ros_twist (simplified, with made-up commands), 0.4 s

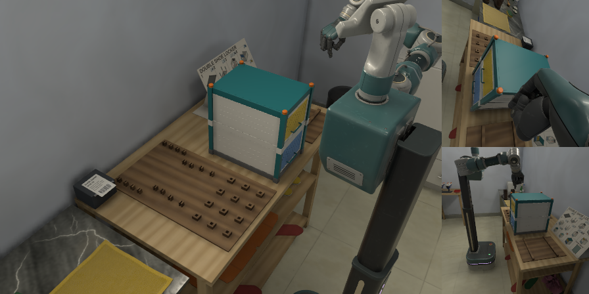R 407 -490 1254, 0 0 -100, 39 92 0, 0, tips 21 44 80, 17 48 124, 6 44 75, -10 40 67, -22 38 60. Base. Camera -242 897 2010, 51 -58 -64, -75 -66 0

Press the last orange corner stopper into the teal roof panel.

twist: {linear: {x: -0.003, y: -0.007, z: 0.005}, angular: {x: 0.00, y: 0.00, z: 0.00}}
gripper: {position: 0.000}
thumb: {thumb_x: -0.001, thumb_y: -0.003, thumb_z: 0.025}
index: {index_x: -0.001, index_y: 0.024, index_z: 0.005}
middle: {middle_x: -0.001, middle_y: 0.001, middle_z: 0.014}
ring: {ring_x: 0.000, ring_y: -0.001, ring_z: 0.005}
little: {little_x: 0.000, little_y: 0.000, little_z: 0.000}
cmd_vel: {linear: {x: 0.000, y: 0.000}, angular: {z: 0.002}}
